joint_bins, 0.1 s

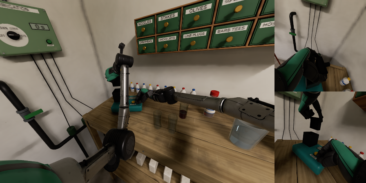R joints 112 -14 -121 47 -162 -19 -55, 577 314 64, -12 63 -77, 59 66 46, 0, tips 15 41 124, 21 51 126, 4 49 125, -12 53 121, -28 52 109. L joints 65 3 11 96 -55 -99 87, 599 468 205, 68 33 -65, 44 -90 1, 41, tips 14 -9 124, 14 -87 125, 6 -45 63, -10 -43 56, -22 -42 51. Torso joints 175. Head 30 16. Camera 175 45 369, 75 49 -44, 50 -86 -11

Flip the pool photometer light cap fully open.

128 128 128 128 128 128 128 1 128 128 128 128 128 128 128 128 128 128 128 128 128 128 128 130 129 128 123 128 130 129 69 128 128 128 128 128 128 128 128 128 128 128 128 128 128 128 128 128 128
